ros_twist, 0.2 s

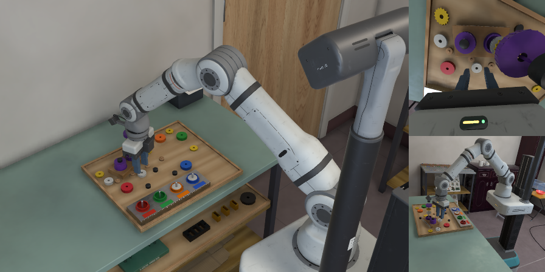R 646 201 51, 0 0 -100, 49 -87 0, 33. Base. Camera -476 750 1161, 64 -45 -63, -57 -82 0

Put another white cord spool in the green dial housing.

twist: {linear: {x: 0.002, y: 0.000, z: -0.067}, angular: {x: 0.00, y: 0.00, z: 0.00}}
gripper: {position: 0.033}
cmd_vel: {linear: {x: 0.000, y: 0.000}, angular: {z: 0.00}}
